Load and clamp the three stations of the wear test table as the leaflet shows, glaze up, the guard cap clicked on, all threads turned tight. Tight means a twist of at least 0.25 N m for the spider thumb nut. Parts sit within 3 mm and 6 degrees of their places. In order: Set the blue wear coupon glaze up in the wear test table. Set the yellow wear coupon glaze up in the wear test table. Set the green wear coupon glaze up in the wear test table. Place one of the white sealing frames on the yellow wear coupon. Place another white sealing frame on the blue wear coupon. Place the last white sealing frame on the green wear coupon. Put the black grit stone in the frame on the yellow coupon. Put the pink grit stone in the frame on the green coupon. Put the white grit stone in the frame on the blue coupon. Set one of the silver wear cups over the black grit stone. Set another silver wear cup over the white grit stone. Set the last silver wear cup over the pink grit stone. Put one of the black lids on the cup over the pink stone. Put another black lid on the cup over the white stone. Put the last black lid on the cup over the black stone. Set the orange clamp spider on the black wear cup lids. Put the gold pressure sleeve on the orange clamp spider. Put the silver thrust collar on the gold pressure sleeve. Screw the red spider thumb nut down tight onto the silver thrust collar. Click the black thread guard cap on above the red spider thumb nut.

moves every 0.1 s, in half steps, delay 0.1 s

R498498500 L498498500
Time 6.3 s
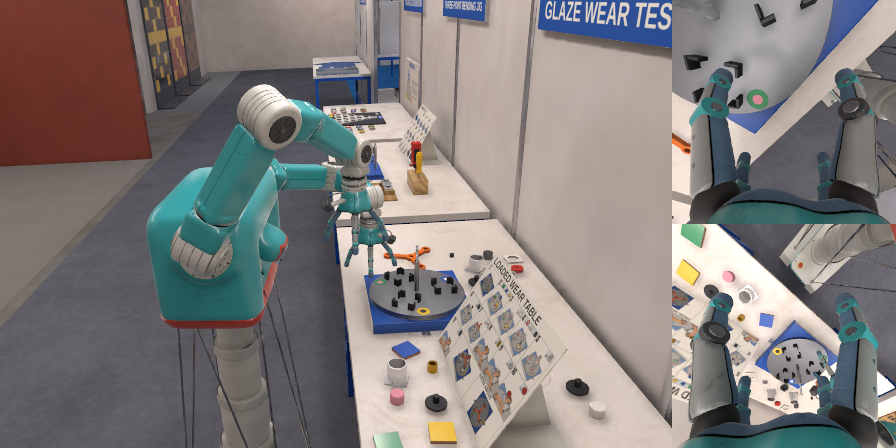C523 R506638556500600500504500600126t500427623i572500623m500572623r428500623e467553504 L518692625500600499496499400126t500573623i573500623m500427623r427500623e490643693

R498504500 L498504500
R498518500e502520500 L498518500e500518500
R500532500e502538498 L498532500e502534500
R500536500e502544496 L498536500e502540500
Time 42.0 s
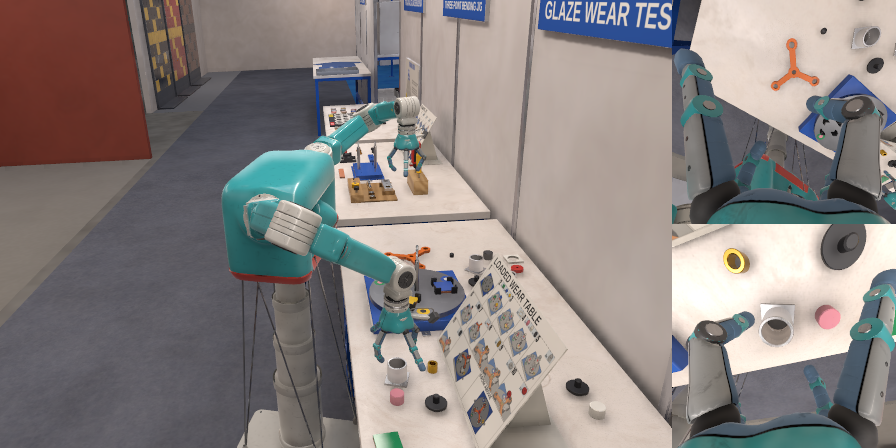C523 R528704526501600500414501450078t500452623i596500608m500544623r404500609e472609503 L553643706500600500599500487065t500539619i593500611m500461619r406500610e523611769

R477518381499530502500t500502500i499500501m500492498r501500501
R477520381497528501500t500502499i500500499m500500499r500500499
R475522383498526499500t500502499m500501500e485514493
R477524394498522499500i501500499r499500499
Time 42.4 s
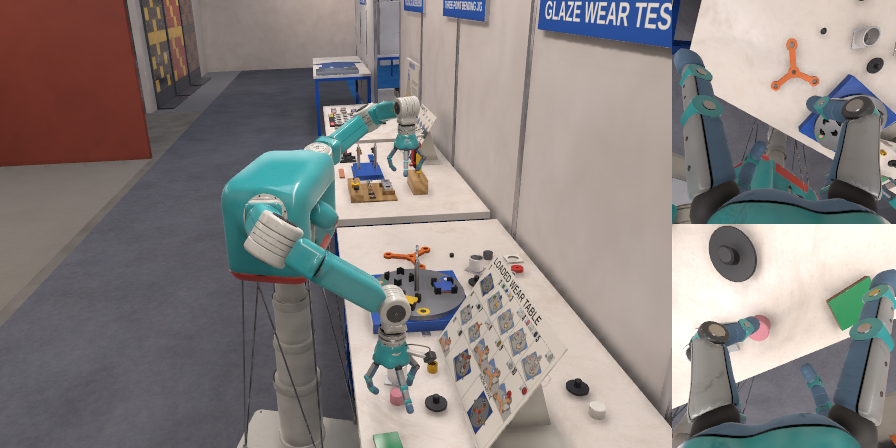C523 R523708499500600500405500470066t500458622i596500609m500537620r405500609e463614500 L553643706500600500599500487065t500539619i593500611m500461619r406500610e523610769

R483524410498516499500 Lr497500497
R486522432500512500500i502500498
R490516453500508500500i503500498
R495508475
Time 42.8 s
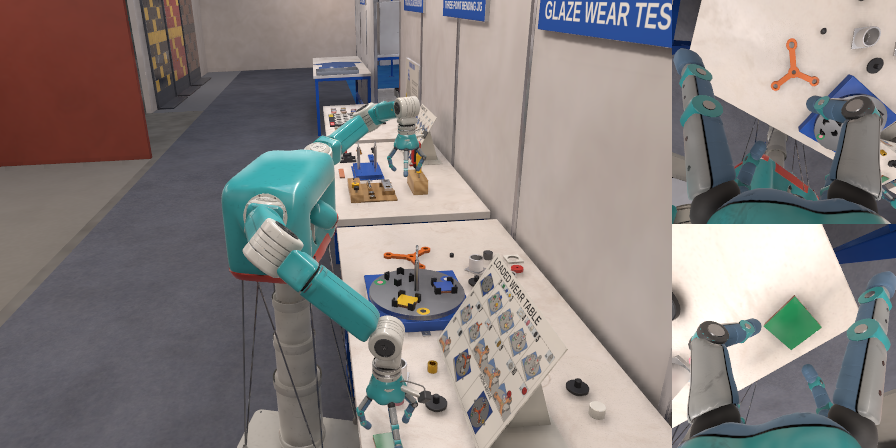C523 R519714479500600500401500484067t500460621i595500610m500540621r403500608e464618499 L553643706500600500599500487065t500539619i594500611m500461619r406500610e523610769

Ri502500498
hold
hold
R501516503 Li503500497
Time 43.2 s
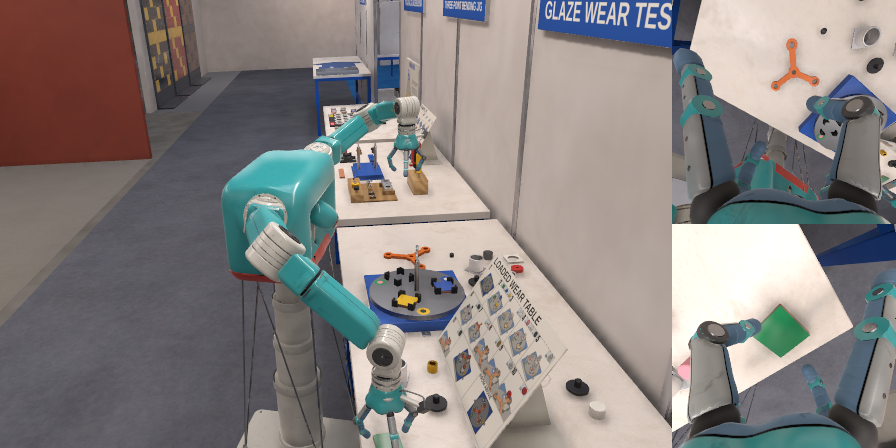C523 R519715476500600500401500485067t500460621i596500608m500540621r403500608e465619499 L553643706500600500599500487065t500539619i594500611m500461619r406500610e523610769

R504534506
R504536506
R501528503
R500518500
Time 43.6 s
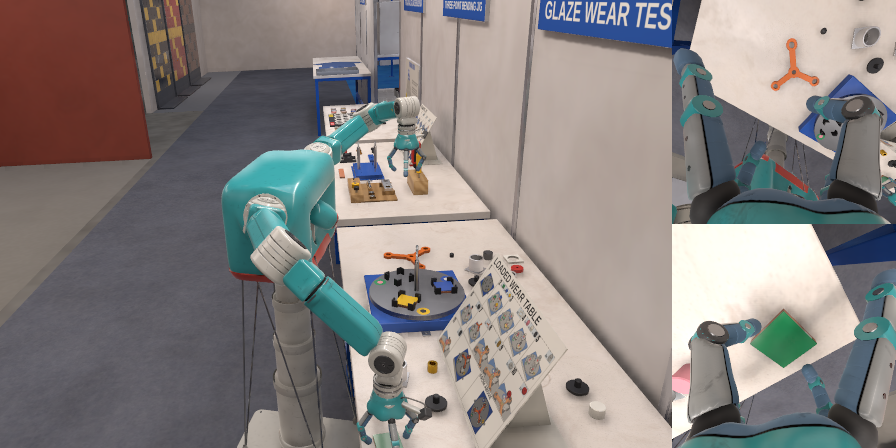C523 R520721477500600500401500485067t500460621i596500608m500540621r403500608e467622499 L553643706500600500599500487065t500539619i594500611m500461619r406500610e523610769

R498510499t500503497m500496496
R498506499t500505495m500495495
R498508499t500505495m500496495
R498508499t500504496m500496495
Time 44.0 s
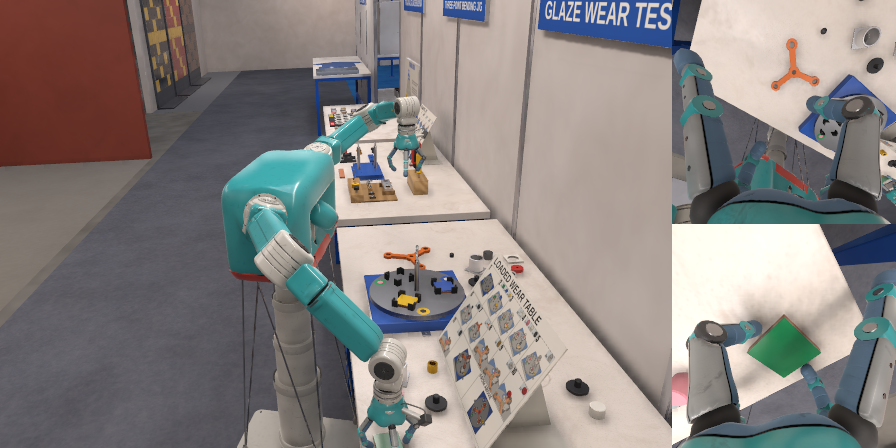C523 R520725477500600500401500485061t500462618i596500608m500536618r403500608e469624499 L553643706500600500599500487065t500539619i594500611m500461619r406500610e523610769

R497508501
Rt500502498
Rt500503499m500499500
Rt500502503i498500501m500495499r502500501
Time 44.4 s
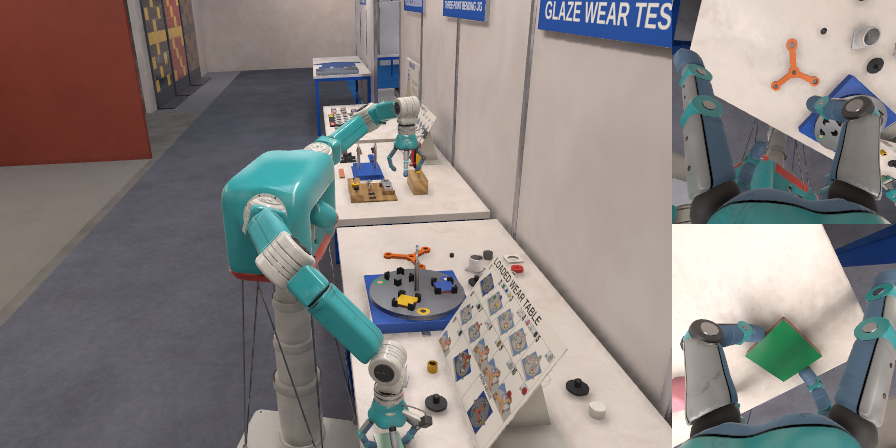C523 R520726477501600500401501485054t500465614i596500608m500533613r403500608e469625499 L553643706500600500599500487065t500539619i594500611m500461619r405500610e523610769

Rt500505502i495500504m500491497r505500504
Rt500506501i495500504m500488496r505500504
Ri495500504r505500504
Rt500508497i495500504m500489495r505500504
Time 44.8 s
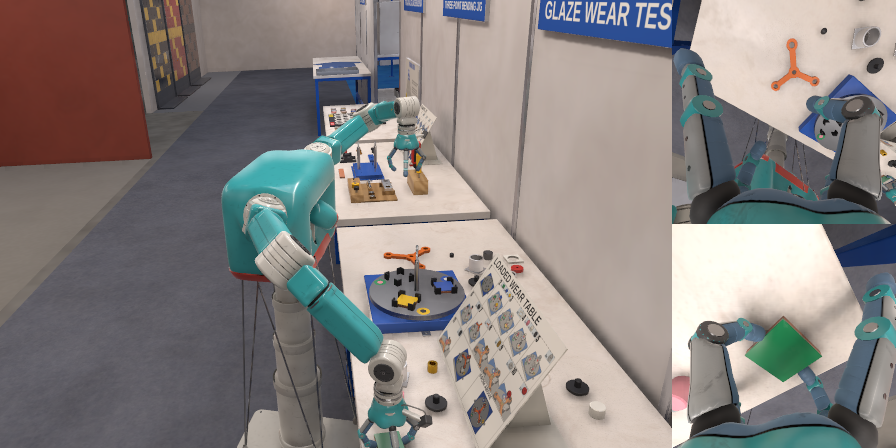C523 R520725477501600500401501485051t500466615i593500611m500531613r407500611e469625499 L553643706500600500599500487065t500539619i594500611m500461619r405500610e523610769

Ri495500504r505500504
Ri494500504r506500504
R493500502499498502500i494500504m500490495r506500504
R490484518499494502500i494500503r506500504
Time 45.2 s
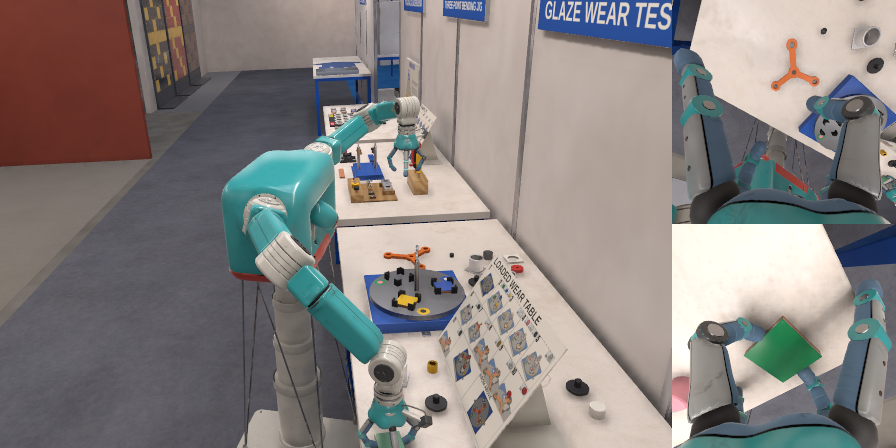C523 R520726477501600500401501485051t500466615i587500616m500530612r413500615e469625499 L553643706500600500599500487065t500539619i594500611m500461619r405500610e523610769

R487464540499490502500i494500503r506500503
R482450574500482500500t500509496i494500503m500491496r506500503
R477448604502474501500i495500503r505500503
R478448619502468501500r505500502
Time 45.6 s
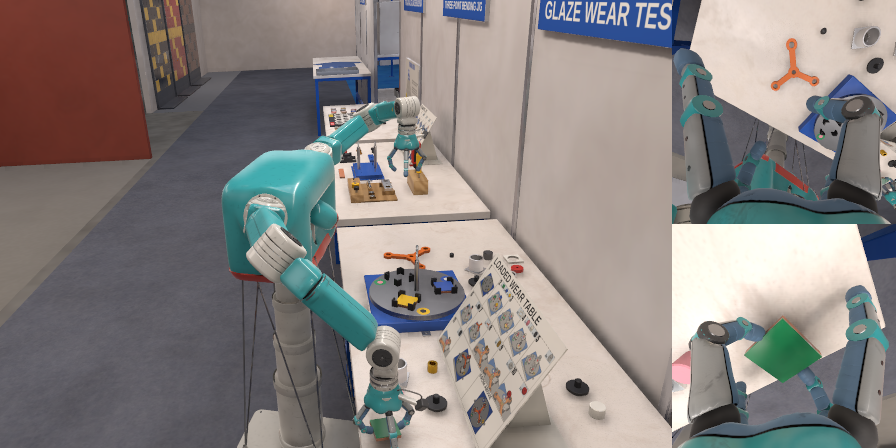C523 R518720486500600500403500477051t500466615i580500619m500530612r420500619e463619499 L553643706500600500599500487065t500539619i594500611m500461619r405500610e523610769

R482450622500464500500i496500502r504500502
R485452623500460500500
R489452625502458501500
R493454626502456501500
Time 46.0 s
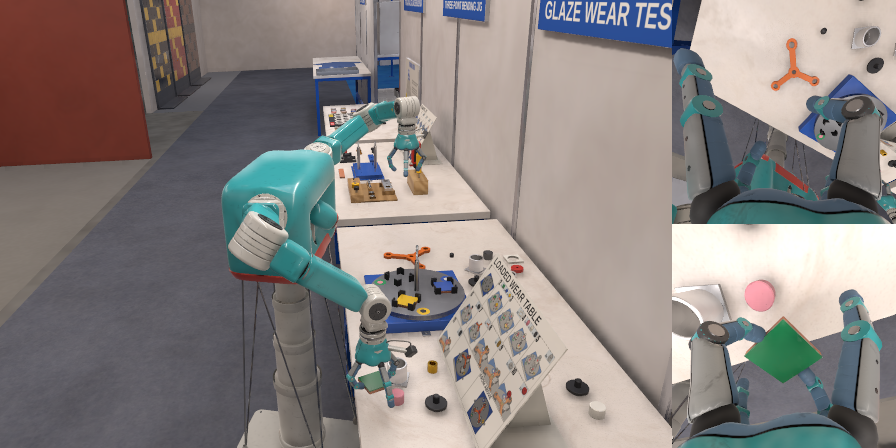C523 R514709512501600500412500452051t500467614i576500622m500531612r424500622e456613499 L553643706500600500599500487065t500539619i594500611m500461619r405500610e523610769

R496456625502454501500
R498456625501452503500
R501458626499452502500e575480522
R505460628500452500500e590476533
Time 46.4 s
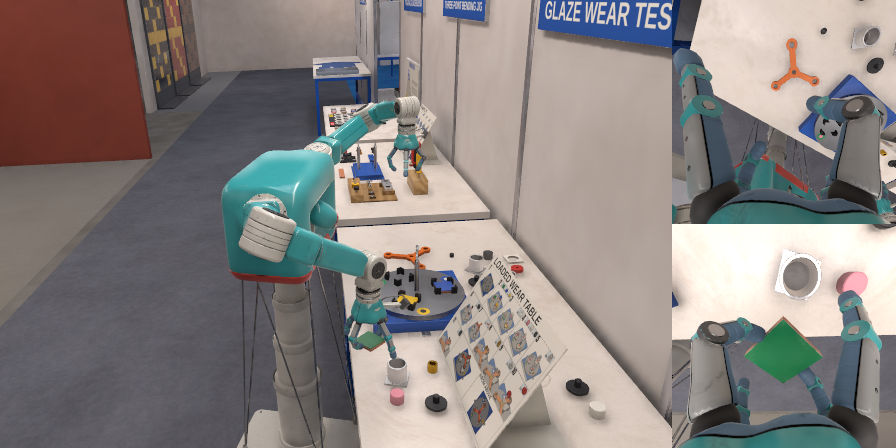C523 R512700539500600500434500425051t500467614i575500622m500531612r425500622e463610501 L553643706500600500599500487065t500539619i594500611m500461619r405500610e523610769

R510462627502450501500e600474547
R512464626502450501500e606476562 Lr498500498
R516468627502450501500e608476575
R520472628502452501500e605482586
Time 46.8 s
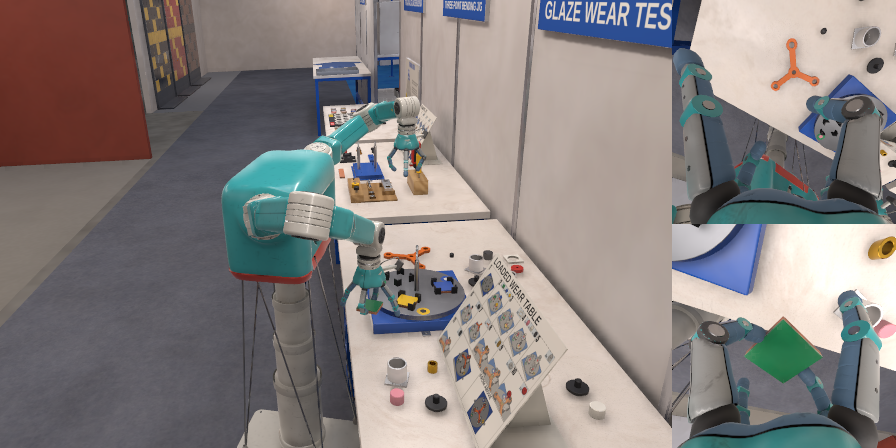C523 R514692567500600500466500406051t500467614i575500622m500531612r425500622e485604511 L553643706500600500599500487065t500539619i594500611m500461619r405500609e523610769

R523474629503452499500e597486596
R528480629501452498500e590494605
R533488626500454500500m500491497e580502610
R538498624502456501500e569514611
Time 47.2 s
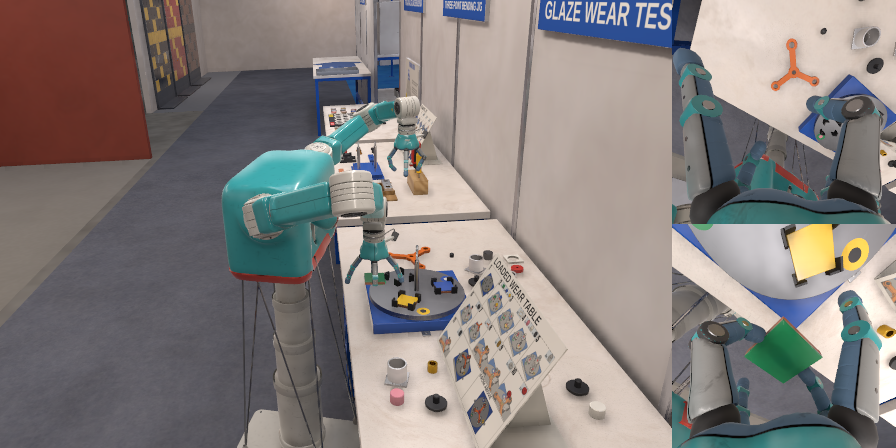C523 R520687595500600500503500400051t500467614i575500622m500531612r425500622e506601532 L553643706500600500599500487065t500539619i594500611m500461619r405500610e523610769

R544508624502458501500 Li503500497
R549524617501460498500
R554540608501464498500
R552550586503470499500
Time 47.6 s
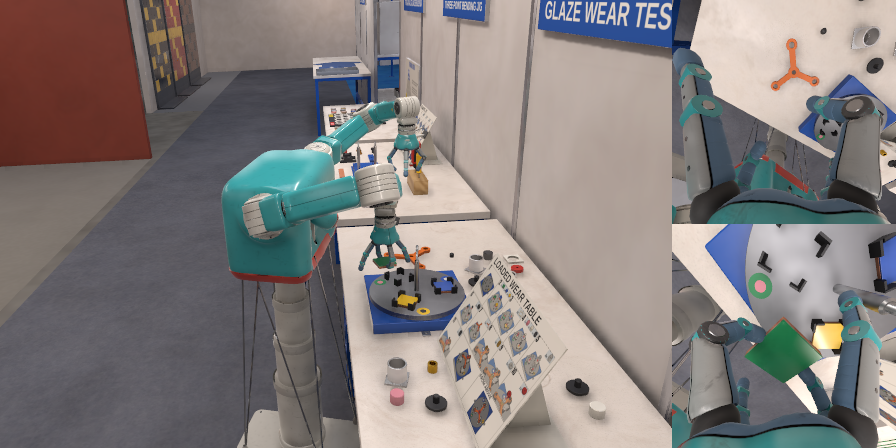C523 R529690622499600500534500406051t500467614i575500622m500531612r425500622e520606556 L553643706500600500599500487065t500539619i594500611m500461619r405500610e523610769

R547556563503476499500
R536550539501482498500
R524538523501488498500
R511520510
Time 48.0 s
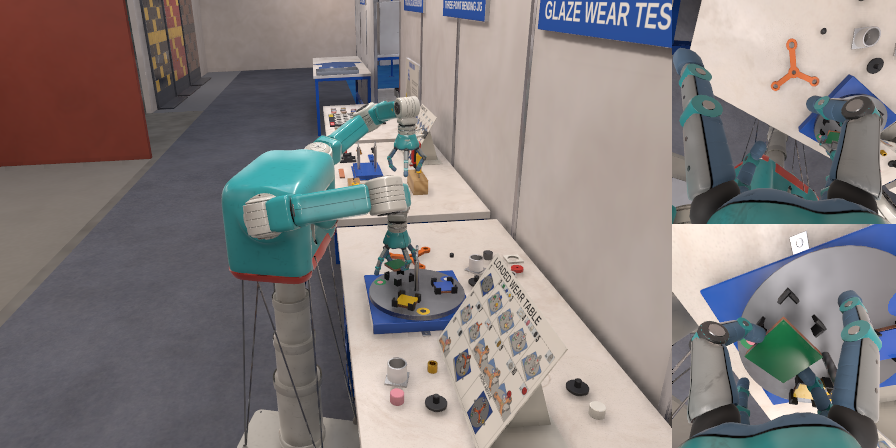C523 R539701637499600500551500414051t500467614i575500622m500531612r425500622e525619572 L553643706500600500599500487065t500539619i594500611m500461619r405500610e523610769

hold
hold
hold
R498504499502500501500
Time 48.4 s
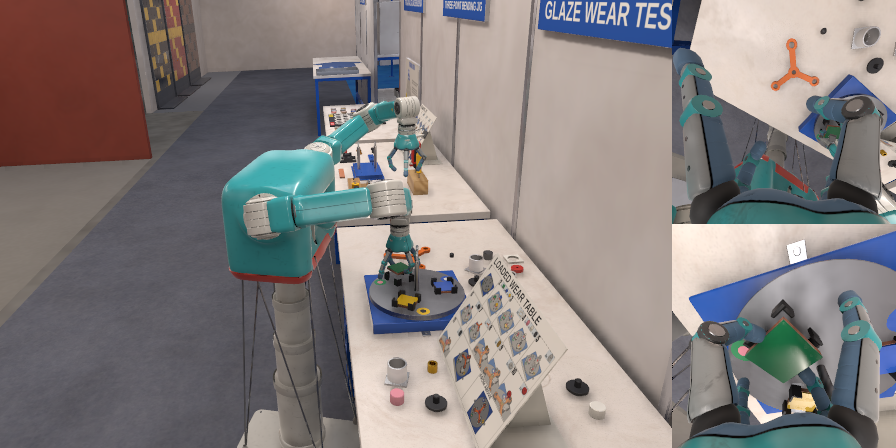C523 R541704638500600501553500415051t500467614i575500622m500531612r425500622e526621573 L553643706500600500599500487065t500539619i594500611m500461619r405500609e523610769

R496512499506500502500
R497512497
R498508499
R499508502
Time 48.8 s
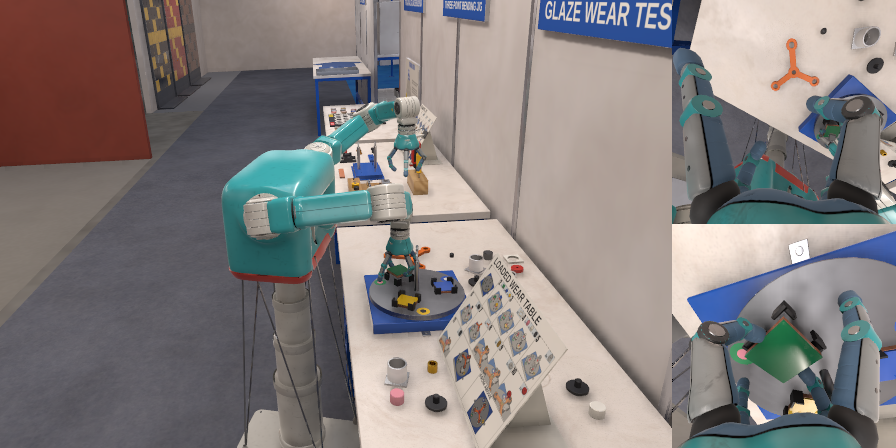C523 R541706638499600503553503415051t500467614i575500622m500531612r425500622e526623572 L553643706500600500599500487065t500539619i594500611m500461619r405500609e523610769

R499510502
R498510499
R498512499
R498514499
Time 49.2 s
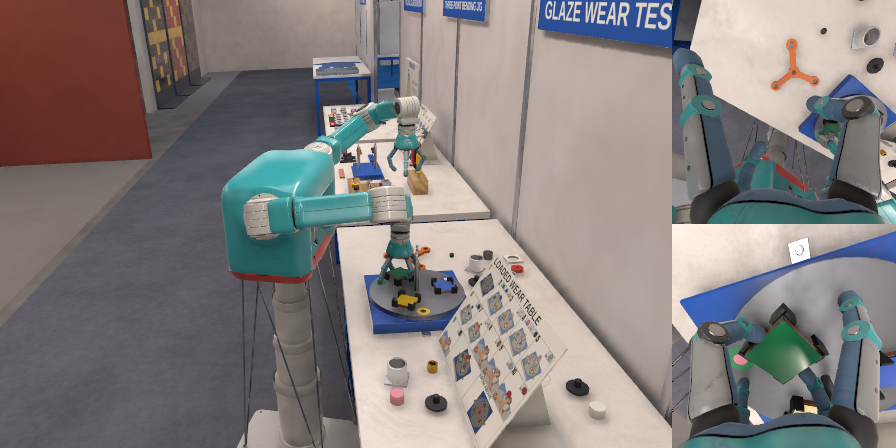C523 R541709638499600503553503415051t500467614i575500622m500531612r425500622e526625573 L553643706500600500599500487065t500539619i594500611m500461619r404500609e523610769

R498512499
R498510499
R498510499
R498510499
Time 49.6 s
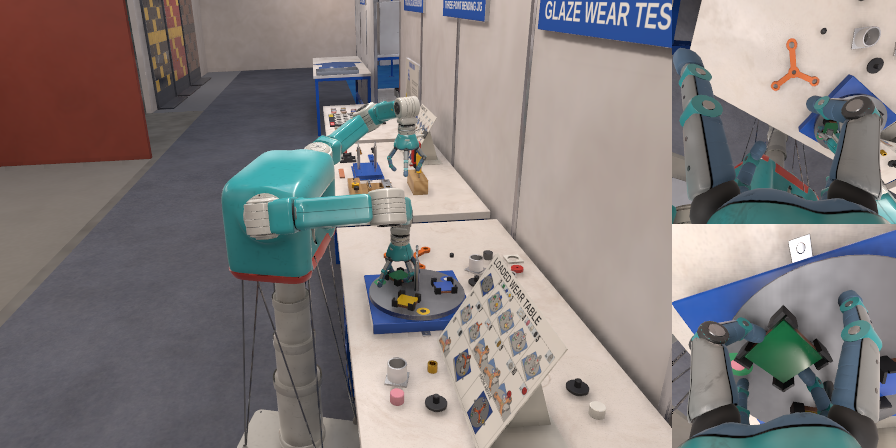C523 R541711638499600503553503415051t500467614i575500622m500531612r423500621e526626573 L553643706500600500599500487065t500539619i594500611m500461619r404500609e523610769

Lr499500499
hold
hold
Rt500505498m500495499r501500500
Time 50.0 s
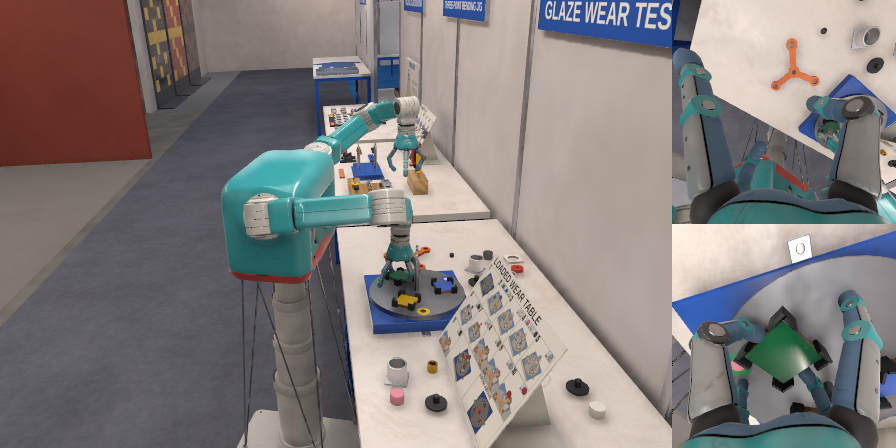C523 R541711638499600503553503415051t500467614i575500622m500531612r423500621e526627573 L553643706500600500599500487065t500539619i594500611m500461619r405500609e523610769

Rt500499500m500499500r501500500
Rt500499501m500501502r500500501
Rt500497503m500502503r501500501
R496510499t500497504m500504504r501500501
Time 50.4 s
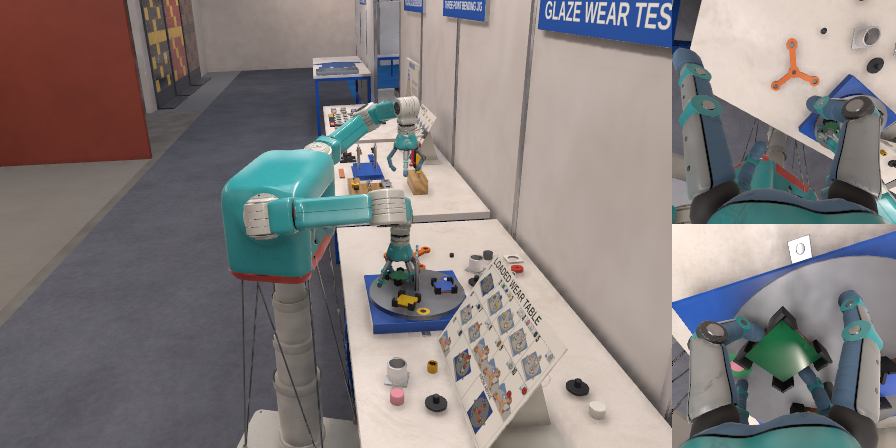C523 R541711638499600503553503415054t500465615i575500622m500533614r422500621e526627573 L553643706500600500599500487065t500539619i594500610m500461619r405500609e523610769

Rt500496505i504500498m500505506r497500498
Rt500498503i514500492m500504504r491500495 Li503500497
Rt500499501i513500493m500503503r490500494
Rt500499500i516500489m500504503r484500488
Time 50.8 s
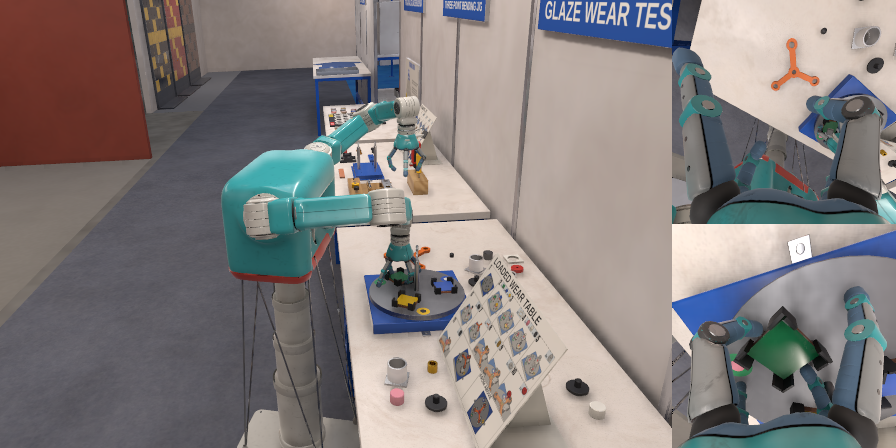C523 R541711638499600503553503415060t500462619i583500618m500536618r417500618e526627573 L553643706500600500599500487065t500539619i594500610m500461619r405500609e523610769

Ri510500493r489500491
Rt500498500m500506503
Rt500497500i503500498m500506504r497500498
R496496499m500507504r499500500
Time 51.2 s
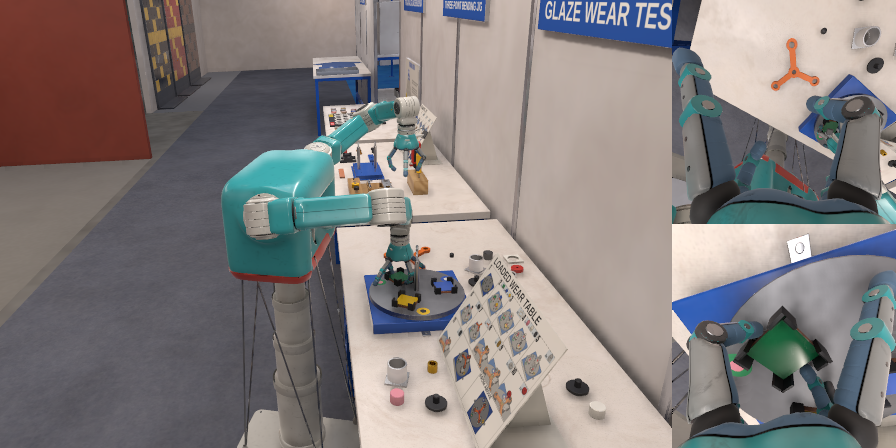C523 R541711638500600503553502415060t500462619i596500609m500536617r405500609e526626573 L553643706500600500599500487065t500539619i594500610m500461619r405500610e523610769

R496472499m500508504e498480493
R500438500t500500501i501500499m500507503r501500500e495460488
R500408500m500500499e492440487
R497392501498500499500m500497498r499500499e489436488
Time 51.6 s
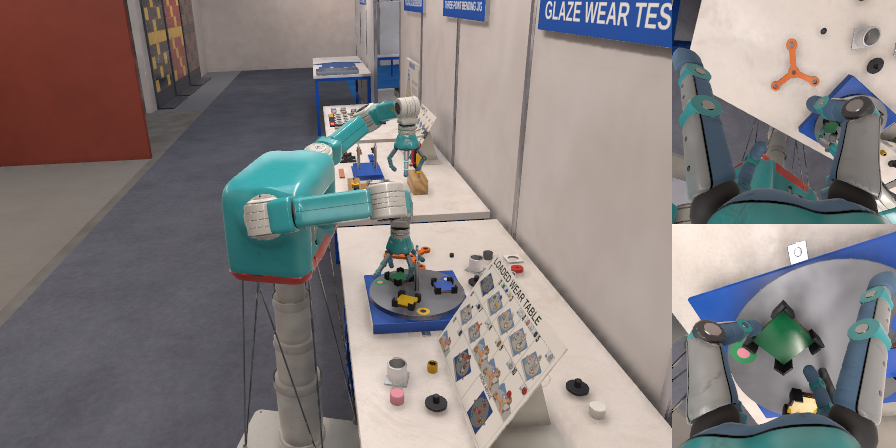C523 R541703638499600503553503415069t500460619i595500610m500543622r405500609e526622572 L553643706500600500599500487065t500539619i594500610m500461619r405500610e523611769

R497384501r498500498e486436491
R500388500498500499500m500498499r498500498
R498400499497500501500r497500497
R497418501497500501500r498500498
